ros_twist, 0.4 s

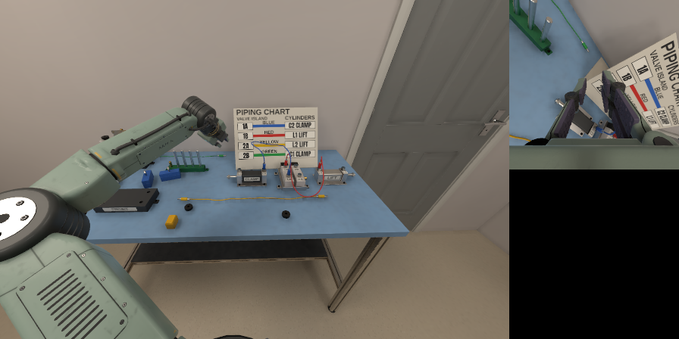R 899 -78 190, 70 -25 -67, 36 -69 63, 26. Base. Camera 240 -27 488, 79 -24 -56, -29 -96 0

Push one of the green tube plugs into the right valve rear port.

twist: {linear: {x: 0.001, y: 0.000, z: 0.000}, angular: {x: 0.00, y: 0.00, z: 0.00}}
gripper: {position: 0.026}
cmd_vel: {linear: {x: 0.073, y: 0.096}, angular: {z: -0.060}}
